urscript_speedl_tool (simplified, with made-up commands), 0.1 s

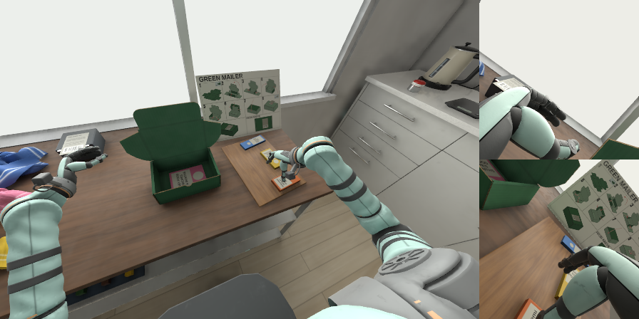R 168 464 364, -1 100 0, -47 0 88, 81, tips 13 -8 104, 17 86 105, 3 87 105. L -406 384 338, 57 14 81, 82 0 -57, 30, tips 13 -18 104, 17 -61 105, 3 -61 105. Base. Head -22 39. Camera 1315, 5 75 66, 100 -7 0

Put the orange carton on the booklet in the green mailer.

right: speedl(in_tool([-0.160, -0.074, 0.101, 0.00, -0.01, -0.05]), a=5)
right: rq_move(0)
right: set_thumb([0.000, 0.000, 0.000])
right: set_index([0.000, 0.000, 0.000])
right: set_middle([0.000, 0.000, 0.000])
left: speedl(in_tool([0.000, 0.000, 0.000, 0.00, 0.00, 0.00]), a=5)
left: rq_move(159)
left: set_thumb([0.000, 0.000, 0.000])
left: set_index([0.000, 0.000, 0.000])
left: set_middle([0.000, 0.000, 0.000])
set_base([0.000, 0.000, 0.00])
set_head([0.00, 0.00])
